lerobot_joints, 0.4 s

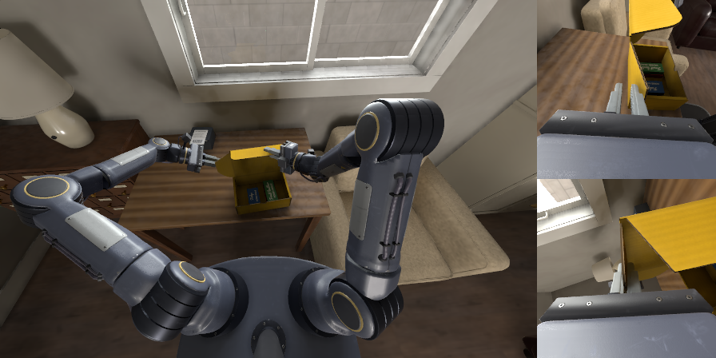R joints -24 43 -26 114 120 61 -56, 540 4 998, 56 81 -19, -26 -5 -96, 2. L joints 52 55 49 82 3 59 78, 540 207 928, 13 -87 -48, -99 -15 0, 14. Torso joints 501. Base. Head 0 54. Camera 46 1 1504, 58 0 -81, 0 -100 0
{"right_j1.pos": -24.2, "right_j2.pos": 42.7, "right_j3.pos": -26.4, "right_j4.pos": 114.1, "right_j5.pos": 120.2, "right_j6.pos": 61.2, "right_j7.pos": -56.4, "right_grip.pos": 2, "left_j1.pos": 52.0, "left_j2.pos": 55.1, "left_j3.pos": 49.4, "left_j4.pos": 82.2, "left_j5.pos": 3.5, "left_j6.pos": 59.3, "left_j7.pos": 78.5, "left_grip.pos": 12, "t1.pos": 500.9, "forward.pos": 0.0, "left.pos": 0.0, "turn_left.pos": 0.0, "pan.pos": 0.0, "tilt.pos": 54.4}

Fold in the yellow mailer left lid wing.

{"right_j1.pos": -24.4, "right_j2.pos": 42.8, "right_j3.pos": -26.4, "right_j4.pos": 114.4, "right_j5.pos": 121.8, "right_j6.pos": 60.8, "right_j7.pos": -57.2, "right_grip.pos": 0, "left_j1.pos": 59.9, "left_j2.pos": 54.8, "left_j3.pos": 55.1, "left_j4.pos": 100.6, "left_j5.pos": 10.0, "left_j6.pos": 42.4, "left_j7.pos": 74.3, "left_grip.pos": 13, "t1.pos": 501.1, "forward.pos": 0.1, "left.pos": 0.0, "turn_left.pos": 0.0, "pan.pos": 0.0, "tilt.pos": 54.4}
